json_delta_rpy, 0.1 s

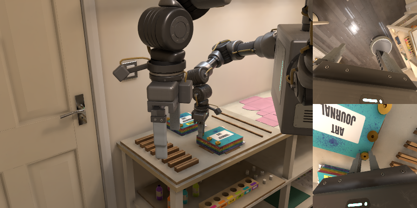R 417 -315 853, 0 0 -100, 14 99 0, 22. L 384 501 1247, 0 0 -100, 0 -100 0, 110. Base. Camera 258 1029 1521, 25 -90 -35, -97 -25 -4

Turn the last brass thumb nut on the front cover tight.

{"right": {"grip": 0.34}}
